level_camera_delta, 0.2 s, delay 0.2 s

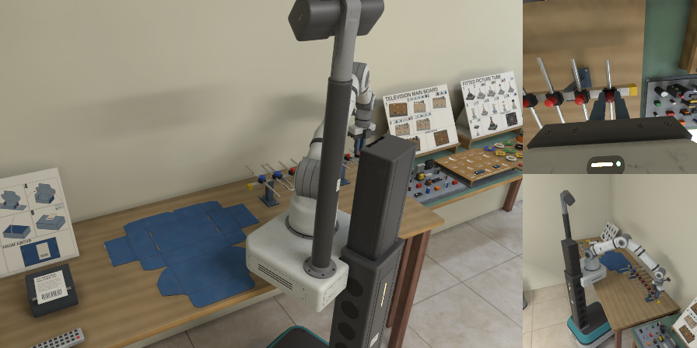R 438 876 1754, 0 100 0, 88 0 48, 15. Base. Camera 1003, 1 49 87, 100 -2 0

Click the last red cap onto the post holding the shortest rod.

R499497500501500500513 B500500500
